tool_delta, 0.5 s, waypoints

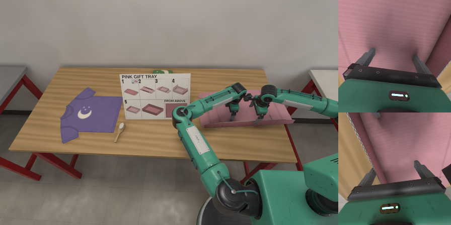R 489 919 630, 0 100 8, 0 -8 100, 110. L 358 963 677, 0 100 0, -1 0 -100, 109. Base. Camera 1777, -3 81 58, 100 4 0

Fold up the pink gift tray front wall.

R498521464504500501500 L500503516500500502501 B500500500
